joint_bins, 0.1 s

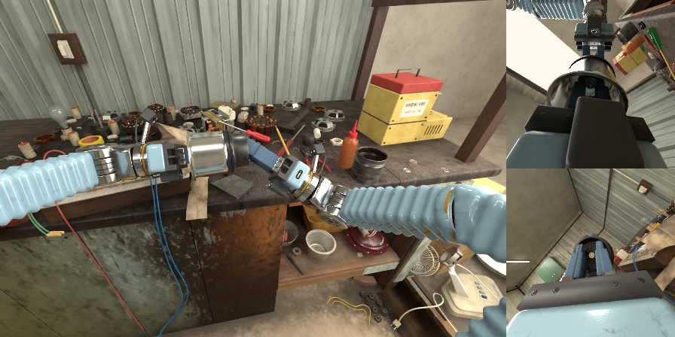R joints 5 -1 7 132 116 77 82, 448 -77 194, 42 78 47, 75 -1 -66, 22. L joints 3 11 17 103 74 73 102, 445 -17 191, -6 -100 4, 85 -7 -52, 21. Torso joints 255. Camera 58 -16 417, 81 -15 -57, -18 -98 0

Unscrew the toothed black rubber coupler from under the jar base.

128 143 127 113 113 149 95 36 127 126 127 131 132 126 167 29 128
